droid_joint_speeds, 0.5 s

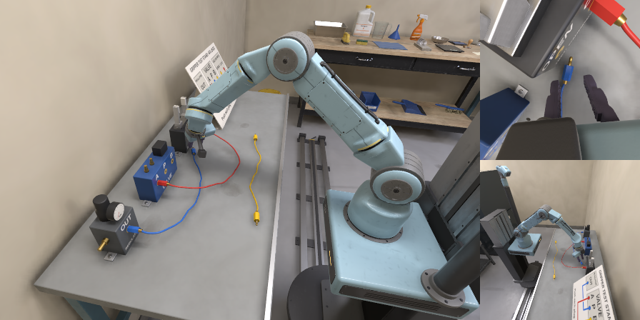R joints 15 47 3 88 -43 30 52, 687 -186 56, 32 -29 -90, -68 -73 -1, 34. Torso joints 531. Camera 383 562 608, 12 -78 -62, -98 -18 4

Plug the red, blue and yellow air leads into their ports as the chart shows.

[-0.15, 0.17, -0.20, -0.13, 0.06, 0.07, 0.33, 0.62, 0.000]
